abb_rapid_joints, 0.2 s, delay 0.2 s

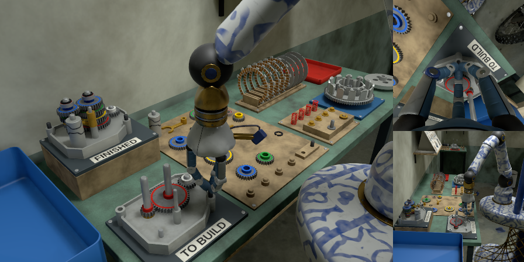R joints -43 16 16 123 -7 41 -58, 259 310 76, 0 1 -100, -52 86 0, 0, tips 0 -8 147, 7 4 148, -7 4 148. Torso joints 498. Base. Camera -231 552 528, 79 -34 -51, -42 -91 -3
MoveAbsJ [-42.9,16.2,16.0,123.2,-6.7,40.9,-57.8], vmax, fine, tool0;
g_MoveTo 0.0;
Set_thumb [0.0,-7.8,147.3];
Set_index [7.1,4.3,147.6];
Set_middle [-6.7,4.1,147.9];
Set_torso [498.3];
Set_base [0.0,0.0,0.0];

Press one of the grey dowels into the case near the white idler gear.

MoveAbsJ [-43.3,18.0,15.7,123.9,-7.7,38.5,-57.0], vmax, fine, tool0;
g_MoveTo 0.1;
Set_thumb [0.0,-0.7,143.2];
Set_index [-2.0,-1.3,142.3];
Set_middle [3.0,-1.5,142.3];
Set_base [0.0,0.1,0.0];
